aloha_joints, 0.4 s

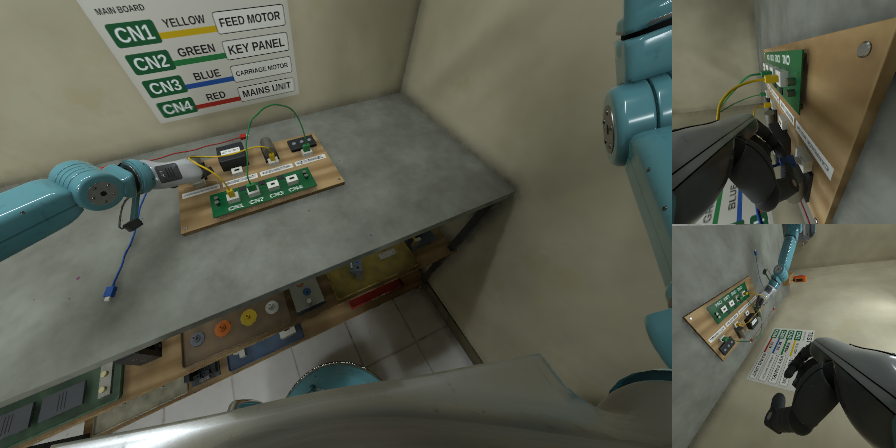R joints 99 35 -36 77 83 -85 -69, 658 -218 1172, 71 0 -71, 0 100 0, 16, tips 17 25 107, 17 68 108, 7 44 74. L joints 76 59 -78 93 72 -19 -57, 663 279 841, 75 15 -65, -23 97 -4, 3, tips 17 -34 106, 18 -57 109, 7 -45 62. Torso joints 210. Base. Camera 181 -11 1251, 56 -8 -83, -15 -99 0
[1.327, 1.023, -1.365, 1.619, 1.252, -0.339, -0.989, 0.03, 0.017, -0.034, 0.106, 0.018, -0.057, 0.109, 0.007, -0.045, 0.062, 1.736, 0.606, -0.630, 1.338, 1.441, -1.480, -1.202, 0.17, 0.017, 0.025, 0.107, 0.017, 0.068, 0.108, 0.007, 0.044, 0.074, 0.210, 0.000, 0.000, 0.000]

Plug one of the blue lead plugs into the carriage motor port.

[1.248, 1.022, -1.298, 1.645, 1.035, -0.325, -0.759, 0.00, 0.019, -0.045, 0.101, 0.020, -0.045, 0.102, 0.007, -0.045, 0.063, 1.737, 0.604, -0.631, 1.335, 1.441, -1.480, -1.203, 0.16, 0.017, 0.025, 0.107, 0.017, 0.069, 0.108, 0.007, 0.044, 0.073, 0.210, 0.000, 0.000, 0.000]
